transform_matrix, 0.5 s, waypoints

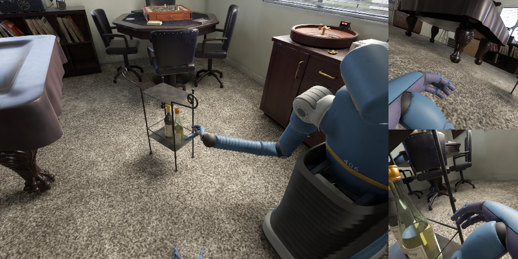R 433 -837 340, 52 -68 -52, -75 -65 11, 111, tips 15 -21 141, 23 105 142, 6 105 142, -10 105 138. L 718 -193 167, -31 -86 -41, -92 39 -11, 116, tips 15 24 140, 23 -107 142, 6 -107 142, -10 -108 137. Camera 906 259 1270, -34 -73 -60, -91 42 0
right matrix: 0.410 -0.753 0.515 0.433 -0.332 -0.649 -0.685 -0.837 0.850 0.110 -0.516 0.340; gripper: 0.111; thumb: 0.015 -0.021 0.141; index: 0.023 0.105 0.142; middle: 0.006 0.105 0.142; ring: -0.010 0.105 0.138
left matrix: -0.254 -0.915 -0.313 0.718 -0.338 0.387 -0.858 -0.193 0.906 -0.112 -0.407 0.167; gripper: 0.116; thumb: 0.015 0.024 0.140; index: 0.023 -0.107 0.142; middle: 0.006 -0.107 0.142; ring: -0.010 -0.108 0.137

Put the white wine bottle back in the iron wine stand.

right matrix: 0.412 -0.752 0.514 0.412 -0.325 -0.648 -0.689 -0.801 0.851 0.117 -0.512 0.359; gripper: 0.112; thumb: 0.015 -0.022 0.141; middle: 0.006 0.106 0.142
left matrix: -0.252 -0.916 -0.311 0.718 -0.338 0.385 -0.859 -0.193 0.907 -0.111 -0.407 0.167; thumb: 0.015 0.025 0.139; middle: 0.006 -0.108 0.143; ring: -0.010 -0.108 0.138
